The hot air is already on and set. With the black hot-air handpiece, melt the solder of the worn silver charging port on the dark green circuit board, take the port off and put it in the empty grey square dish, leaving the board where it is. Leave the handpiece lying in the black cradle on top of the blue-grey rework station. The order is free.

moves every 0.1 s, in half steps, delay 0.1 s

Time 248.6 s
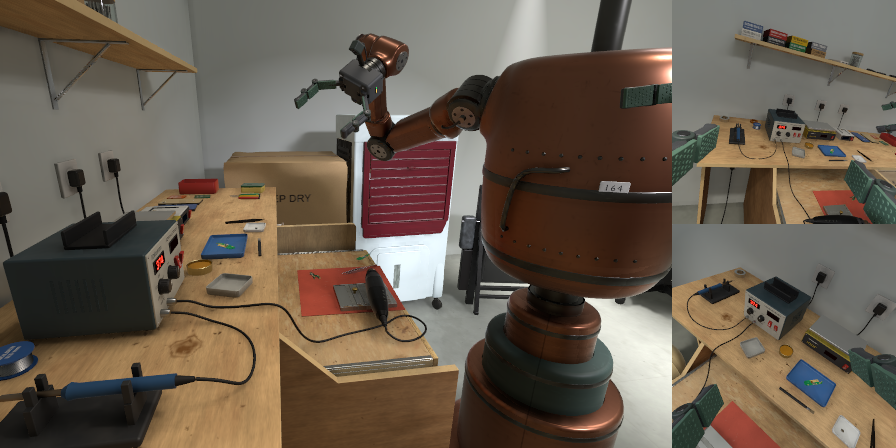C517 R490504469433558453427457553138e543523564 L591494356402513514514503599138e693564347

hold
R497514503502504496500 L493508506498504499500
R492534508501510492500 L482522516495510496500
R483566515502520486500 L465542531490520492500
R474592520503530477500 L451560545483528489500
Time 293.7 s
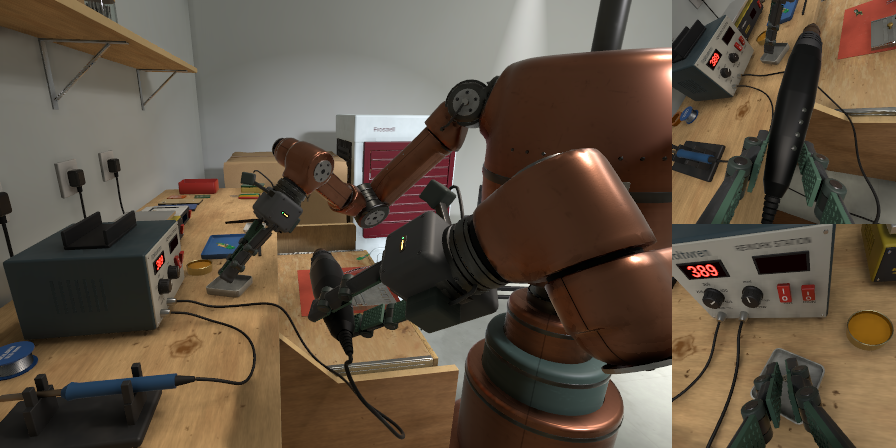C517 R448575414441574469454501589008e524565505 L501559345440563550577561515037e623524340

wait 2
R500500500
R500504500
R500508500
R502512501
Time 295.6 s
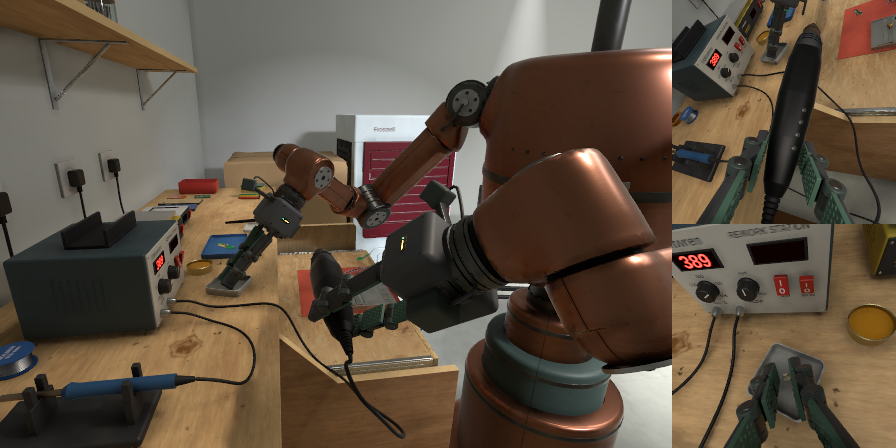C517 R448577414441574469454501589015e525565505 L501559345440563550577561515037e623524340

R503462499
R500466500
hold
R500492500
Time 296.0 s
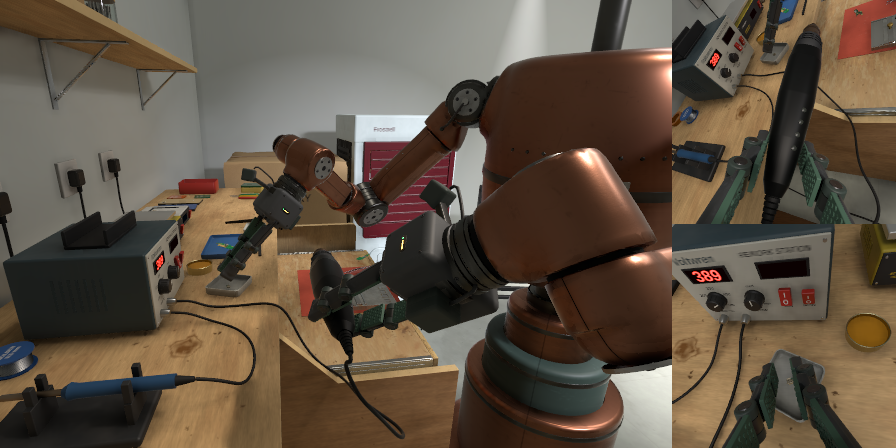C517 R448572414441574469454501589018e522563505 L501559345440563550577561515037e623524340

hold
hold
R502498501
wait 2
R508478501503492503504
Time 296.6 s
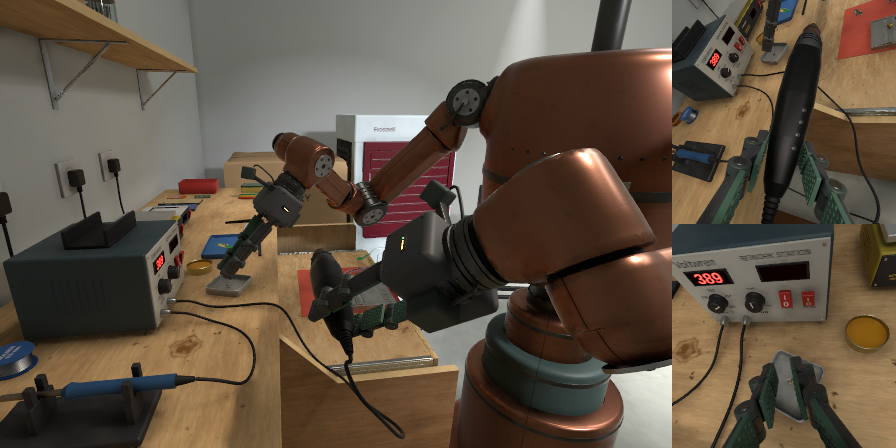C517 R448572414441574469454501589018e522563505 L501559345440563550577561515037e623524340

R518456503506484507513
R529424503509474510500
R540406504510468513516e471462527
R547398502511462515500e470458526
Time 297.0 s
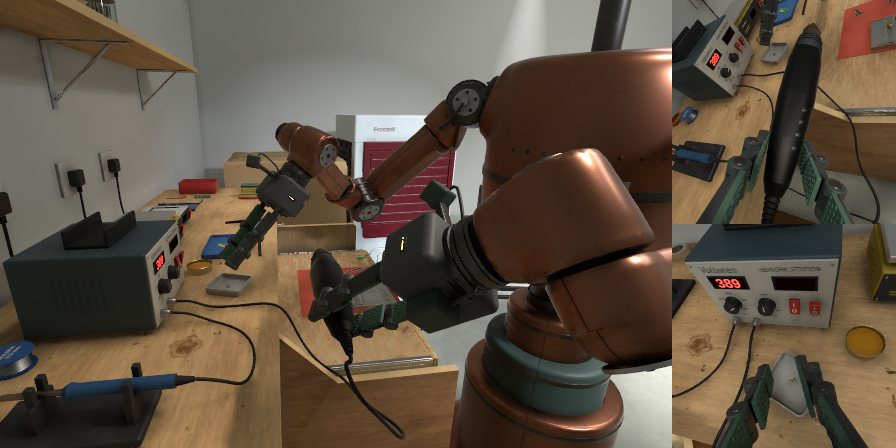C517 R452562414441573465444495583037e519559508 L501559345440563550577561515037e623524340

R553404498511458515507
R556418491513458516500
R559436483514458514507
R563452474513458516500
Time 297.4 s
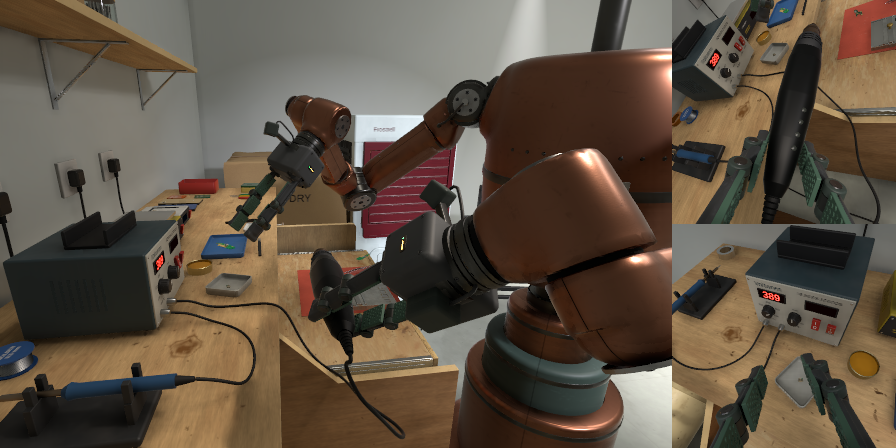C517 R461548413444570456428484567048e514552512 L501559345440563550577561515037e623524340

R565468469513456516506
R567476465513456516500
R567482465511456515506
R567482463511456515500e489484500
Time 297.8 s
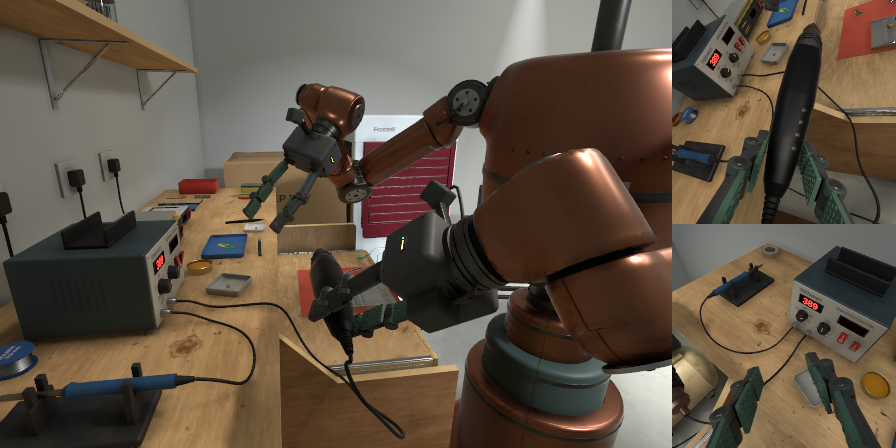C517 R471544408449569448416472547057e512548514 L501559345440563550577561515037e623524340

R567482463511456515505e487484495
R567482463513456516500e482482490
R566482462513458516505e480478490
R567484463513458516500e479476487
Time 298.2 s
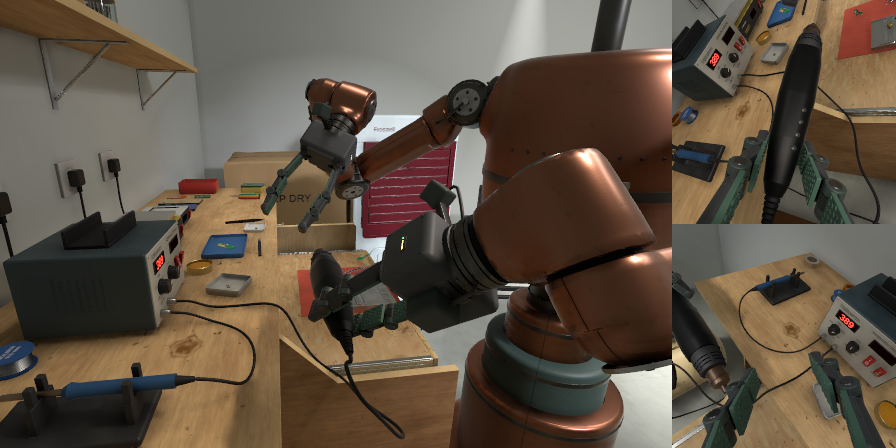C517 R482541402456568442410462523066e509545513 L501559345440563550577561515037e623524340

R567484465514458514506e476474484
R567486463512456514500
R566492460512458514504
R560512456510464513500
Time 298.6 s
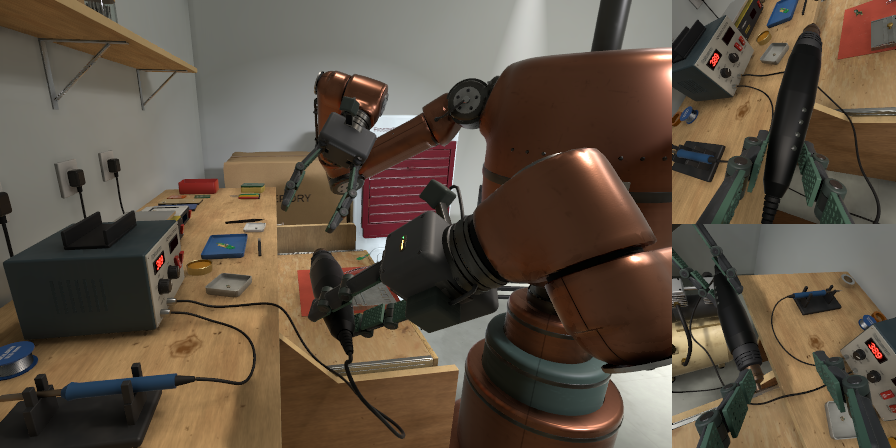C517 R492539396464569437411453499074e505541509 L501559345440563550577561515037e623524340

R552534452507472509500
R538548455504482506500
R526552463
R514536478
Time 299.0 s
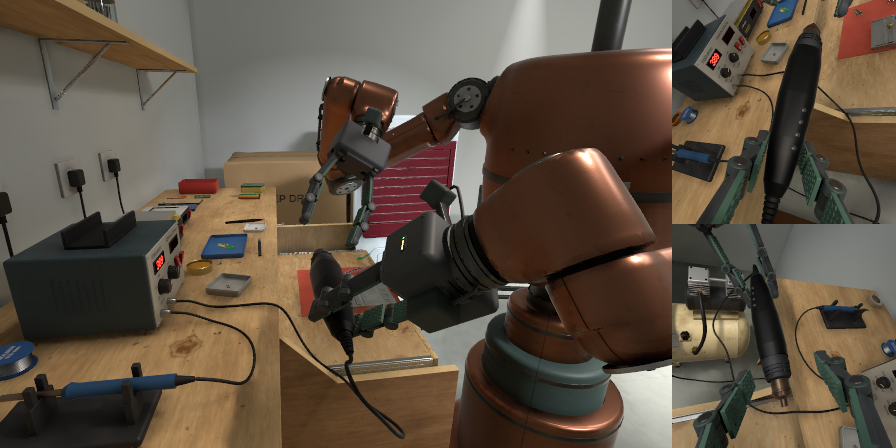C517 R499545389469570436415450486074e505542505 L501559345440563550577561515037e623524340

R506520490500498500500
hold
hold
hold
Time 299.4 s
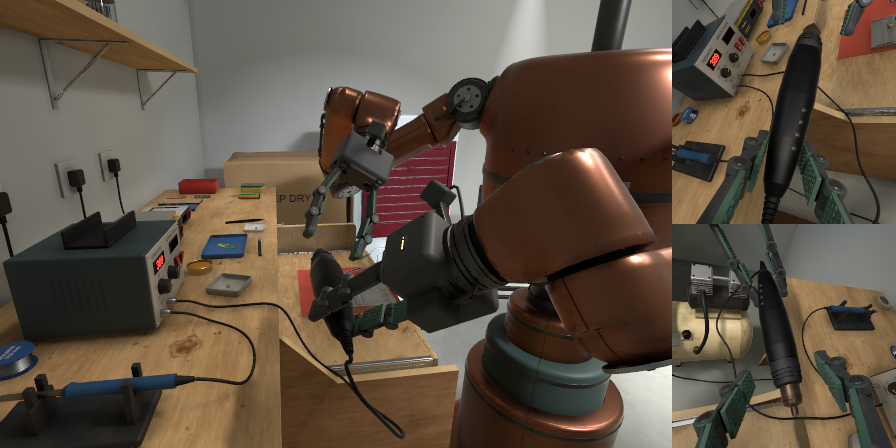C517 R500548387470570435415450486074e506544505 L501559345440563550577561515037e623524340

hold
R496512483
R490528466
R486542455e509526467
R483546452
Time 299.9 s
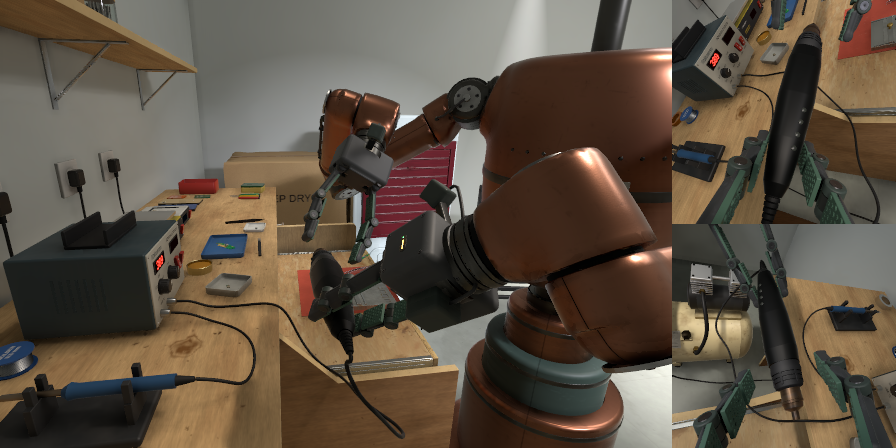C517 R499551384470570435415450486074e506545502 L501559345440563550577561515037e623524340

R484544456
R485538463
R490526476
hold
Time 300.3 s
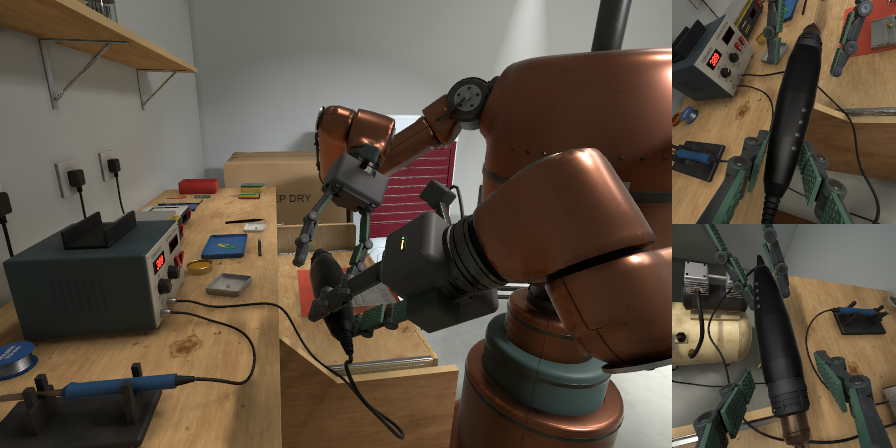C517 R496558377470570436415450485074e507549498 L501559345440563550577561515037e623524340

hold
R501500498500500500460
R500500500500500500460
R500500500500500500460
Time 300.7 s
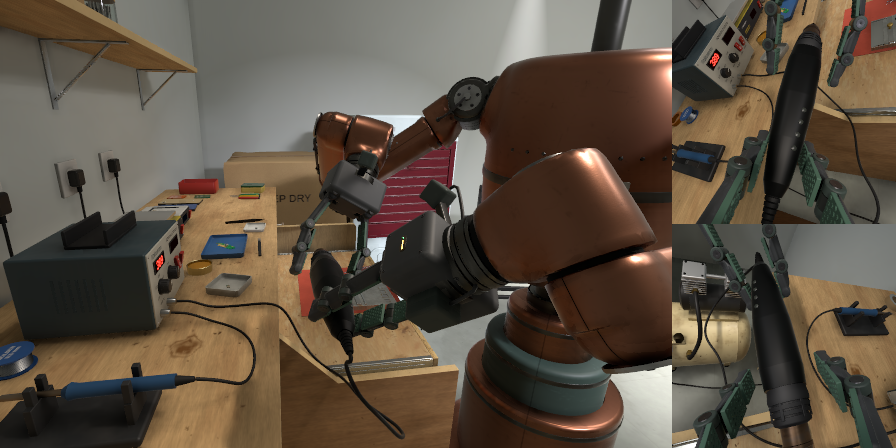C517 R496559376470570435415450486071e507549497 L501559345440563550577561515037e623524340

R502500501500500500460
R502498501500500500460
R502498501500500500460
R502498501500500500460
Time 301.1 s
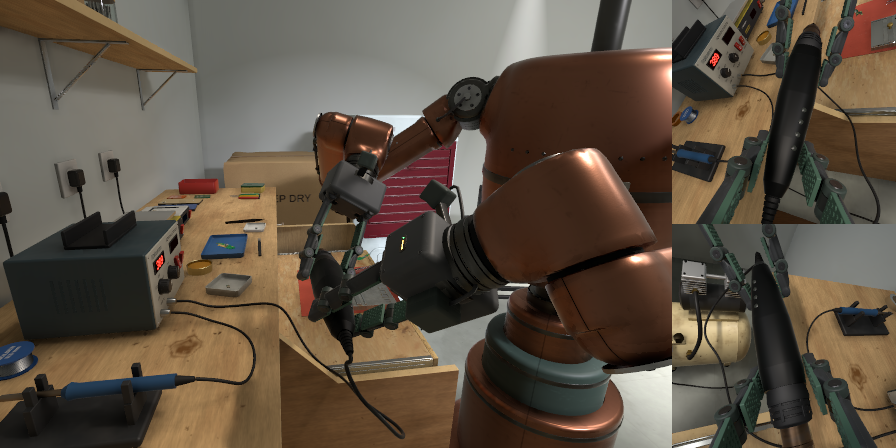C517 R496559376470570435415450486044e507549498 L501559345441563550577561515037e623524340

R502500501500500500490
R502500501500500500490
R500500500500500500490
hold
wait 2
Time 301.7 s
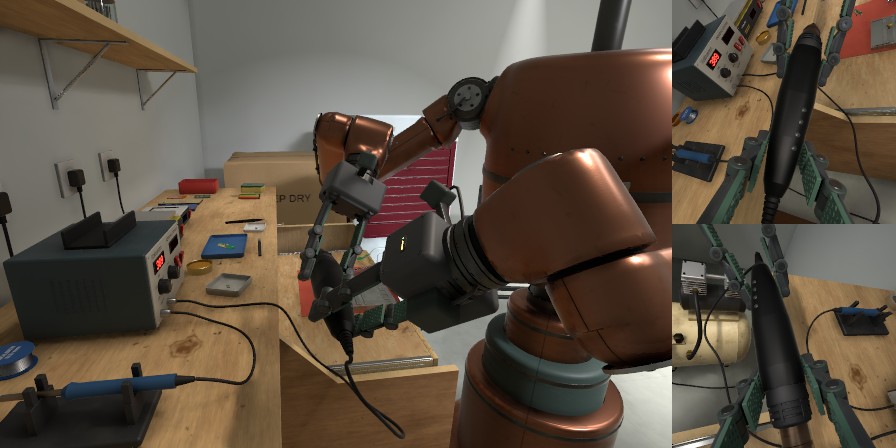C517 R496559376470570435415450486043e507549498 L501559345441563550577561515037e623524340

hold
L500498500500500500527
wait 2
L502500501
hold
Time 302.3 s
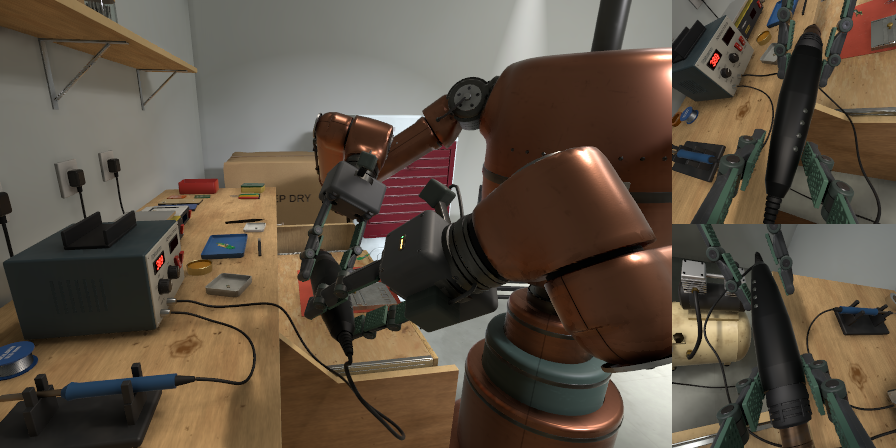C517 R496559376470570436415450486043e507549497 L501558345441563550577561515056e622524340

hold
hold
hold
R502498501 L513488490
L526472478
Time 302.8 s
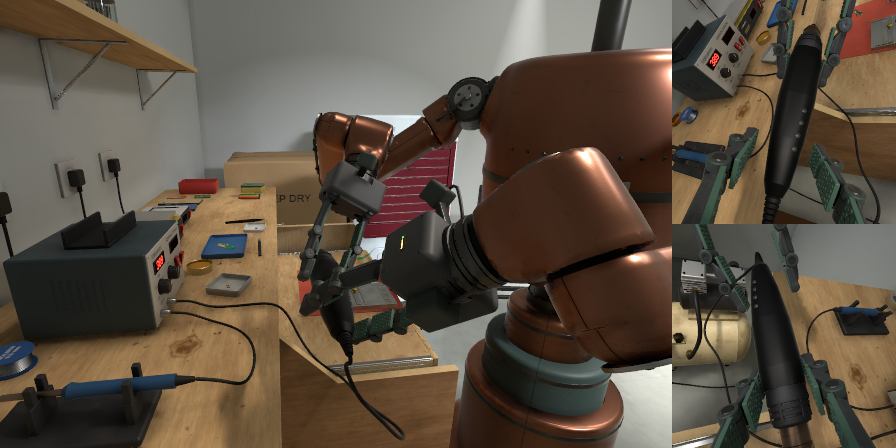C517 R496559376470570436415450486043e507549497 L501558345441563550578561515064e623524340

L546454463
R499496502 L561442452
R488482508 L572438446
R473466519501500498500 L580440442
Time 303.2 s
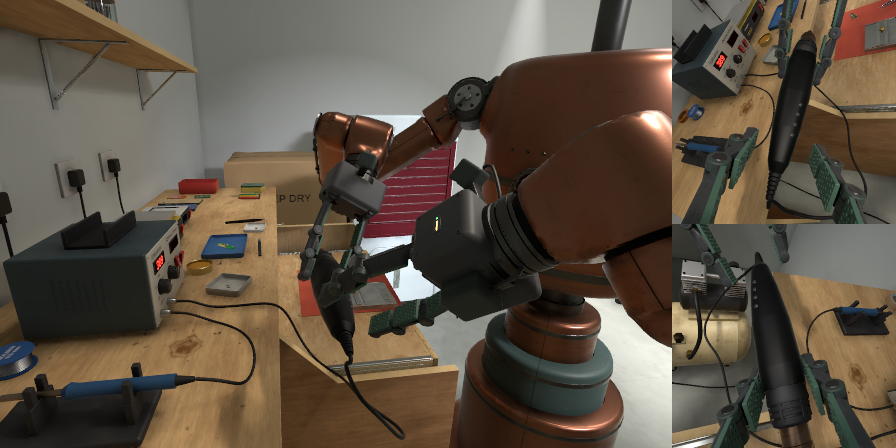C517 R495558376470570436415450486043e507549498 L510550338440563550577562515064e630522333

R452444532503500497500 L585446442
R435428542504502495500e473450519 L583452446
R421418549505502493500e470444520 L573460455
R414416551505502493500e473444519 L558470466
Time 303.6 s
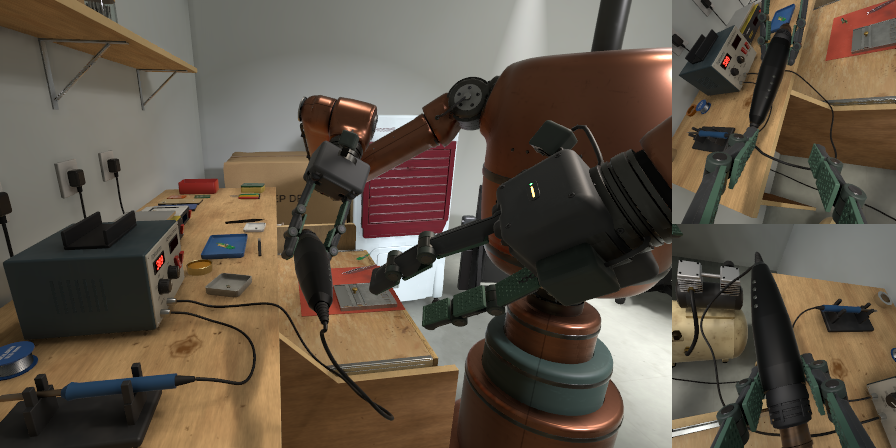C517 R486549382471572437413452485043e503542501 L523542329440563550577562515064e641521327

R404420553507500494500e473442519 L537482479
R400426554507500494500e476444516
R393436553507502494500
R388444551504502495500
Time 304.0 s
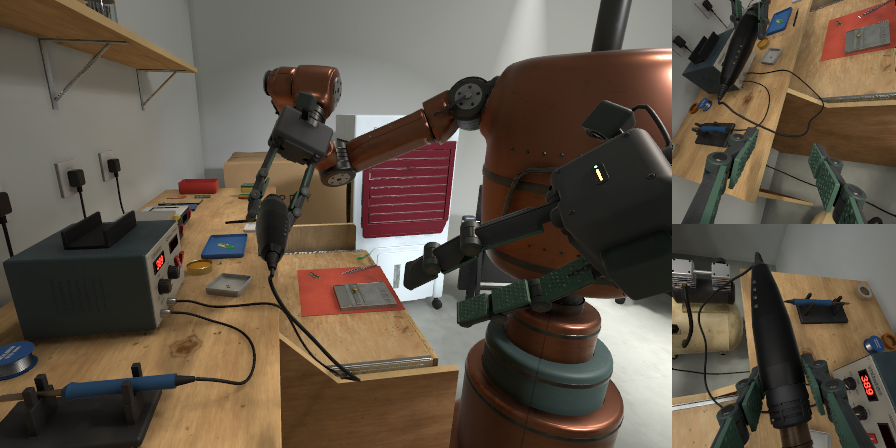C517 R470537391474576440412457483043e499532503 L527540327440563550577562515064e645520325

R384454549504502495500
R380464550504502495500e485460500
R376474548504502495500e484464491
R375480545504502495500e483464484
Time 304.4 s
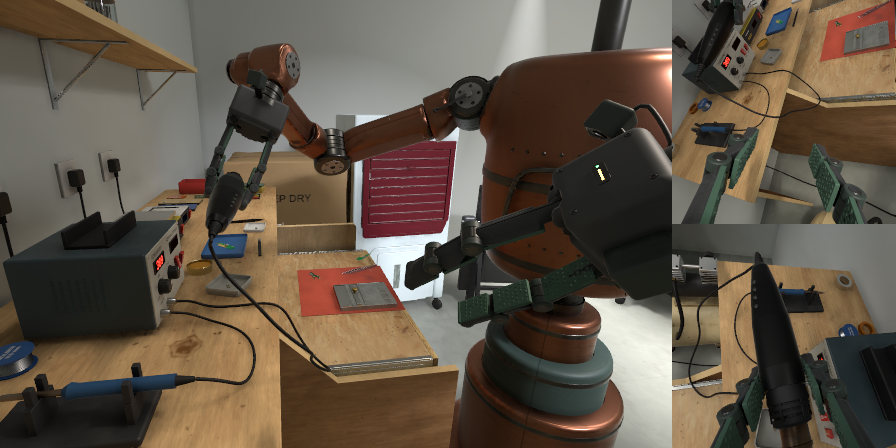C517 R451530399477578442410460482043e496525504 L527540327440563550577561515064e645520325

R373486545506502496500e482462480
R373486545505502498500e481458473
R374488543505502498500
R374488543503502497500
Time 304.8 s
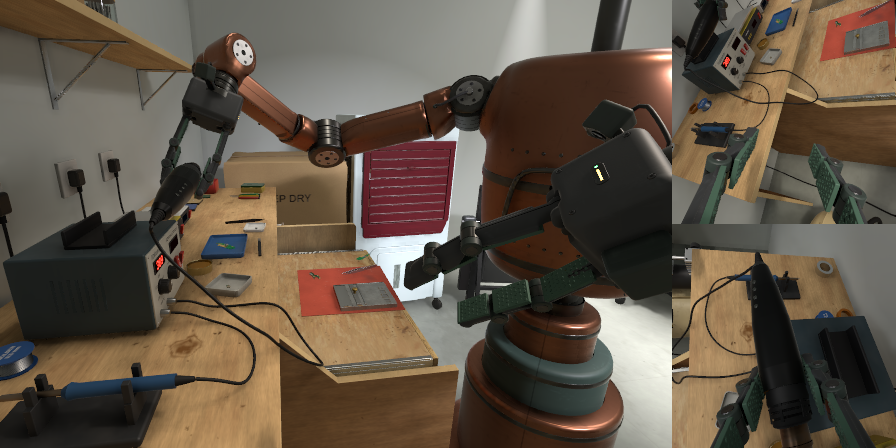C517 R430528406480581445409464481043e493518499 L527540327440563550577561515064e645520325

R374490543506502496500
R376494542
R388508534505504498500
R403522525
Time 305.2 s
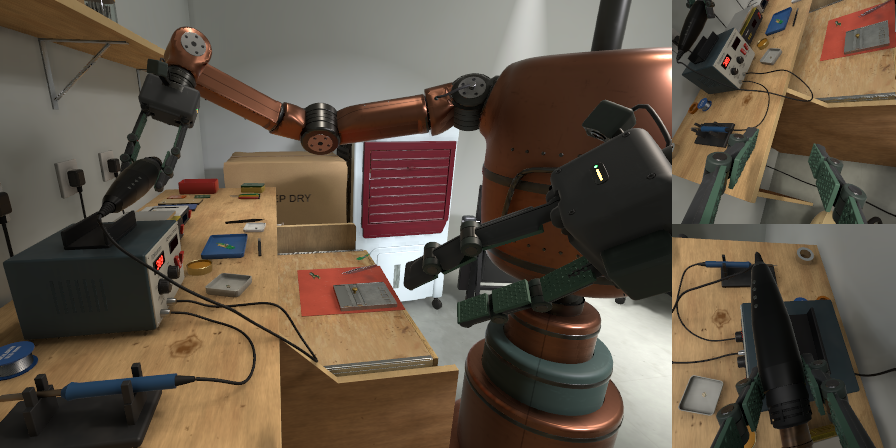C517 R410528413483583447408468480043e489508490 L527540327441563550577561515064e645520325

R427536513
R451542503
R472532499
hold
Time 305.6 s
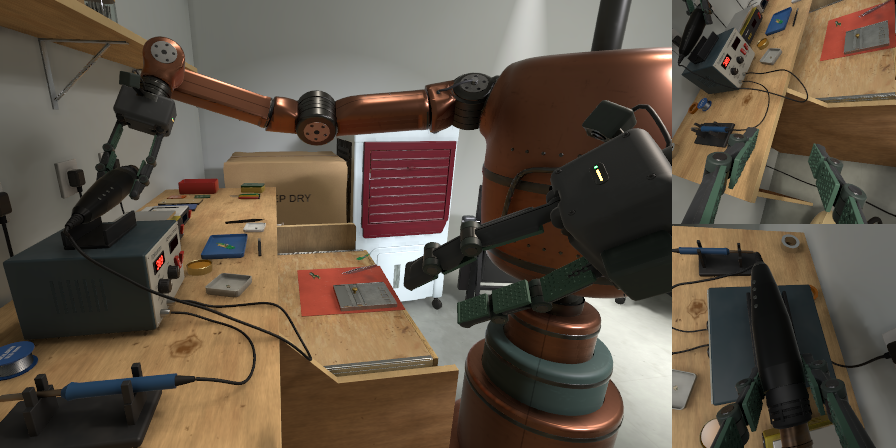C517 R400534414482583448407468481043e488504483 L527540327441563550578561515064e645520325

hold
hold
hold
R498510506
R495520511
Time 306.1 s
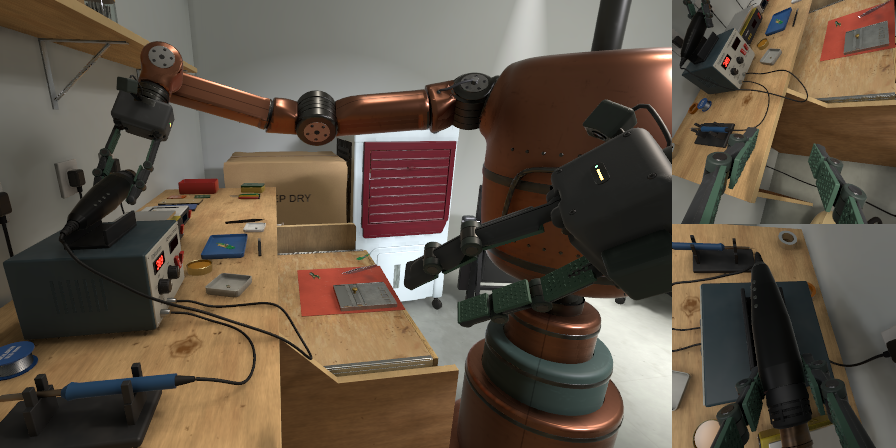C517 R399534414481583448407467481043e488504482 L527540327441563550578561515064e645520325

R497530512
R499532508
R501522503
hold
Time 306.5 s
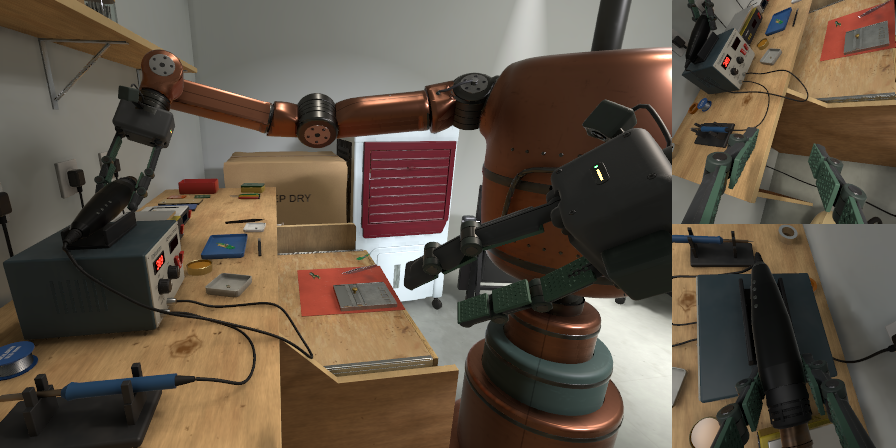C517 R399539416481583448407467481043e488506484 L527540327441563550578561515064e645520325

R502502501
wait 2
R500500500
R500504500
R500508500
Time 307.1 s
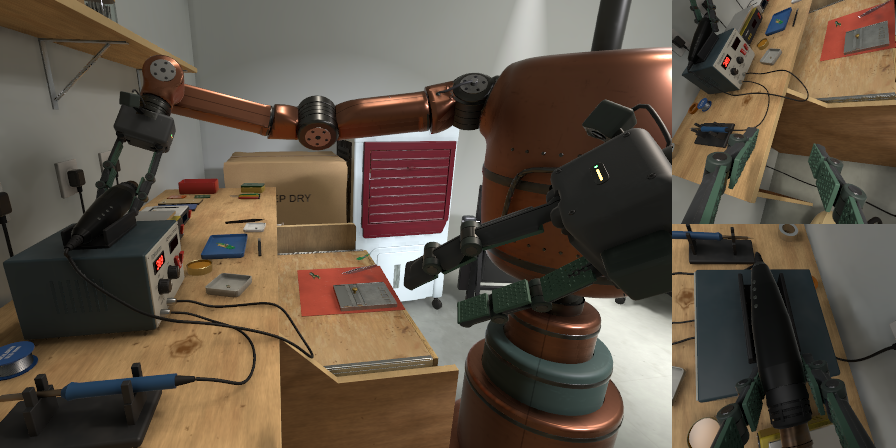C517 R399540416481583448407467481043e489506484 L527540327441563550578561515064e645520325

R502510501
R502510501
R502510501
R502498501500500500500
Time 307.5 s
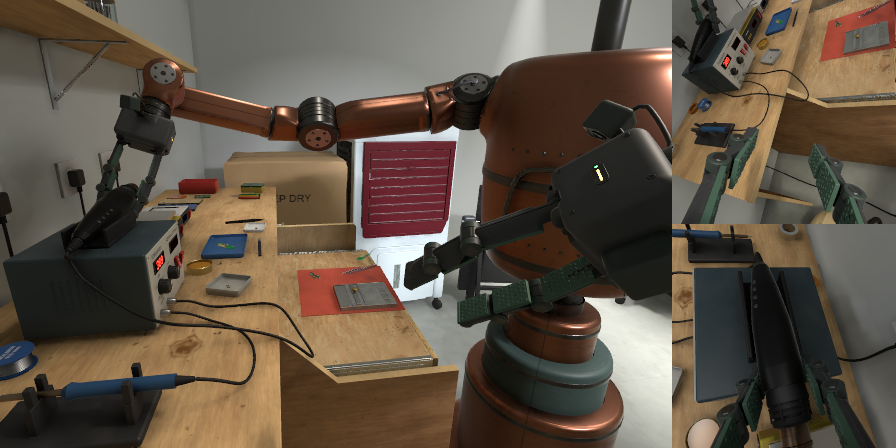C517 R399542416481583447407467481043e489508484 L527540327441563550577561515064e645520325

hold
hold
hold
hold
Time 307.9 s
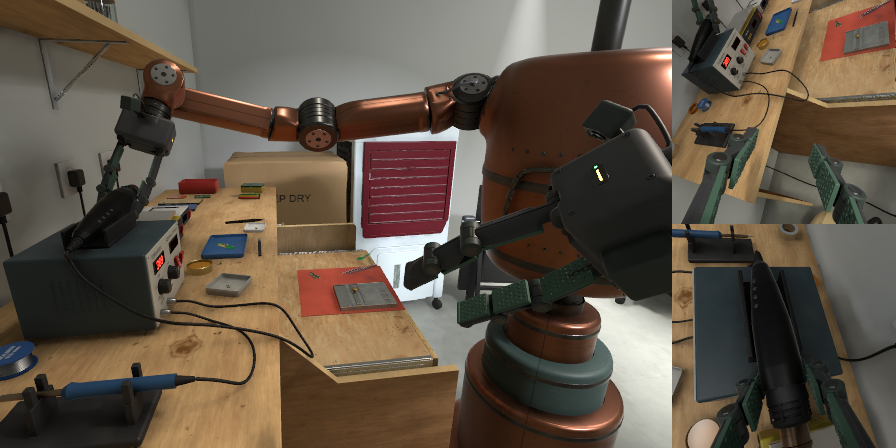C517 R399542416481583448407467481043e489507484 L527540327441563550578561515064e645520325

hold
R500496500500500500510
R501496498500500500506
hold
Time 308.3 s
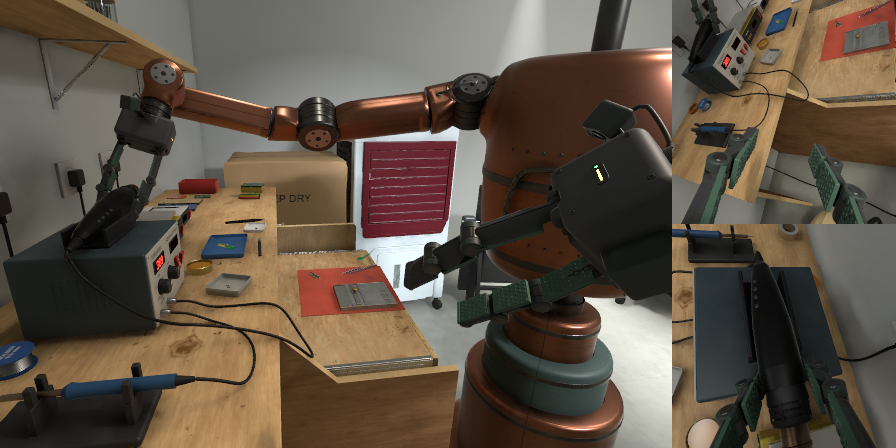C517 R399541416481583448407467481050e489507484 L527540327441563550577561515064e645520325

hold
R502500501500500500510
R502498501
R502496501500500500522
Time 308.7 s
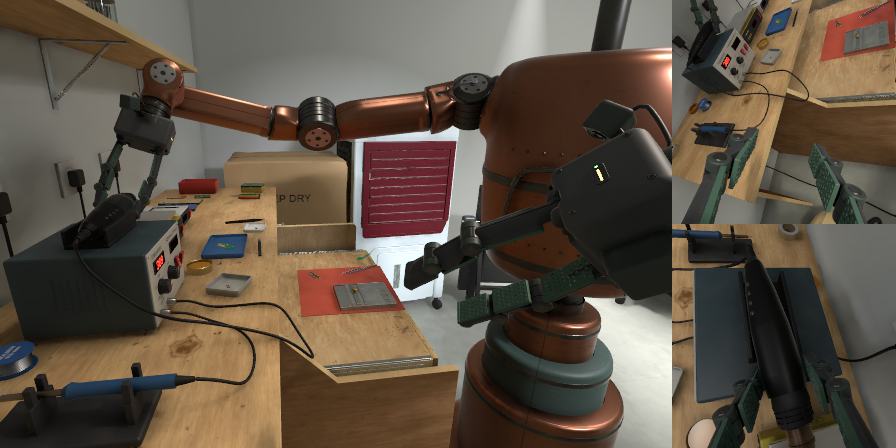C517 R399541416481583448407467481055e489507484 L527540327441563550578561515064e645520325

R500494500
R500492500
R503482508
R509464521
